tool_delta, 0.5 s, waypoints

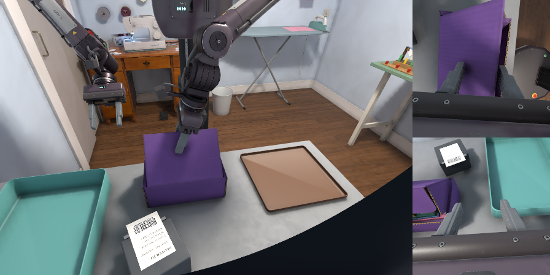R -288 355 529, 17 59 -79, -98 2 -19, 60. L -75 387 488, -34 94 -4, -19 -2 98, 53. Base. Camera 1371, 1 60 80, 100 -1 0

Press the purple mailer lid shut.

R500500500500500500500 L494510517518500506499 B500500500
